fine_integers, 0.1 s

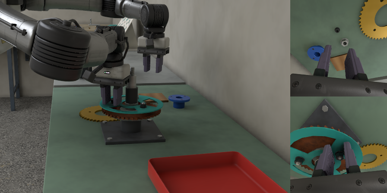R 401 -159 110, 3 7 -100, -92 39 0, 23. L 534 45 161, 0 0 -100, -92 38 0, 30. Base. Camera 419 -1238 418, 7 96 -27, 100 -6 3
40149,-15897,10966,-16952,25710,635,2302,53384,4528,16118,17482,-26093,13,3001,0,0,0

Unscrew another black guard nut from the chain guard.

39860,-15683,10966,-12954,27883,487,2251,53383,4530,16116,17482,-26093,13,3002,3,17,0
